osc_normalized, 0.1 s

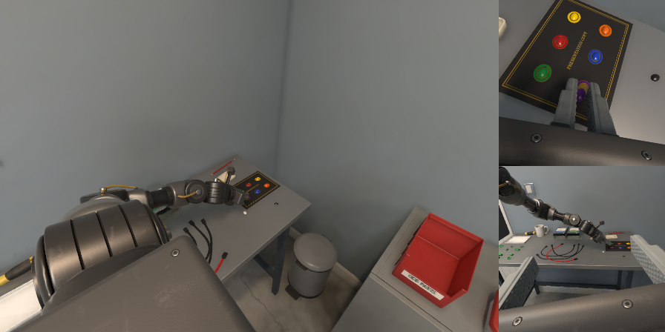R 482 -114 412, -20 98 -7, 97 21 15, 110. L 507 602 40, 74 19 -65, 26 -97 1, 13. Camera 105 67 710, 50 61 -61, 78 -63 0

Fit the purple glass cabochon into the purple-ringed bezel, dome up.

[0.000, 0.000, 0.000, 0.000, 0.000, 0.000, -1.00, 0.019, 0.000, -0.014, -0.001, 0.002, 0.028, 0.78]
